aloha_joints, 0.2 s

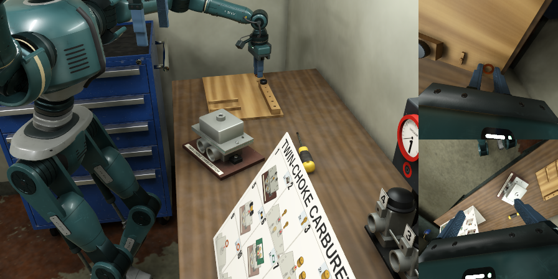R joints 148 31 -116 92 -42 98 -127, 389 -148 411, 0 0 -100, 0 100 0, 110. L joints 86 61 -106 55 -80 73 -156, 497 549 22, 0 1 -100, -52 86 1, 24. Torso joints 418. Base. Camera 738 -925 674, -25 80 -54, 96 26 -5
[1.499, 1.065, -1.855, 0.958, -1.402, 1.272, -2.725, 0.22, 2.586, 0.549, -2.016, 1.614, -0.739, 1.713, -2.215, 1.00, 0.418, 0.000, 0.000, 0.000]

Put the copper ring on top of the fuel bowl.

[1.549, 1.087, -1.850, 1.000, -1.423, 1.320, -2.703, 0.19, 2.588, 0.551, -2.016, 1.616, -0.739, 1.713, -2.215, 1.00, 0.418, 0.000, 0.000, 0.000]
